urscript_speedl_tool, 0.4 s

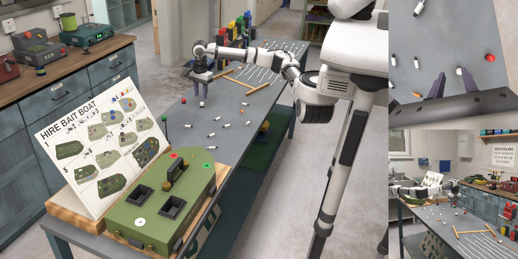R 18 708 1387, 1 100 -1, -78 1 62, 38. Base. Camera 790, -1 55 84, 100 2 0

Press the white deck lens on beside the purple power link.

speedl(in_tool([-0.055, 0.028, 0.010, 0.00, 0.00, 0.00]), a=5)
rq_move(166)
set_base([0.000, 0.000, 0.000])
